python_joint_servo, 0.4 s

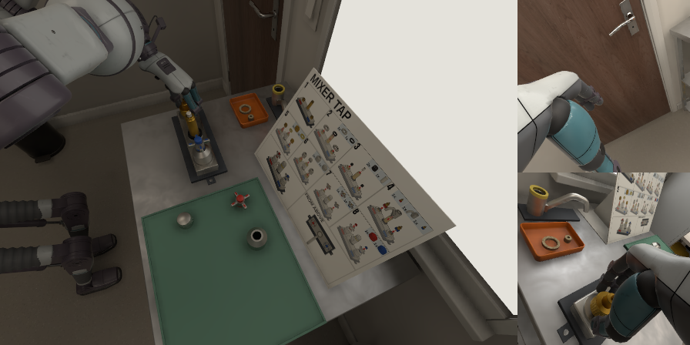R joints 155 15 -117 102 90 -96 140, 729 -5 73, 0 0 -100, 49 -87 0, 39, tips 21 27 153, 34 87 155, 9 87 154. L joints 90 67 -19 108 69 -96 24, 706 475 205, 0 0 -100, -100 0 0, 119, tips 22 14 152, 30 -130 154, 6 -130 154. Torso joints 280. Base. Camera 691 -611 618, 23 47 -85, 91 -41 2
right.servo_j([2.701, 0.269, -2.040, 1.787, 1.578, -1.672, 2.442])
right.gripper.move(0.039)
right.move_thumb(0.021, 0.027, 0.153)
right.move_index(0.034, 0.087, 0.155)
right.move_middle(0.009, 0.087, 0.154)
left.servo_j([1.575, 1.168, -0.330, 1.888, 1.203, -1.680, 0.424])
left.gripper.move(0.119)
left.move_thumb(0.022, 0.014, 0.152)
left.move_index(0.030, -0.130, 0.154)
left.move_middle(0.006, -0.130, 0.154)
torso.move(0.280)
base.move(0.000, 0.000, 0.000)

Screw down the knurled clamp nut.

right.servo_j([2.623, 0.537, -1.927, 2.019, 1.176, -1.314, 1.692])
right.gripper.move(0.041)
right.move_index(0.034, 0.088, 0.155)
right.move_middle(0.009, 0.089, 0.154)
left.servo_j([1.577, 1.166, -0.333, 1.886, 1.201, -1.682, 0.423])
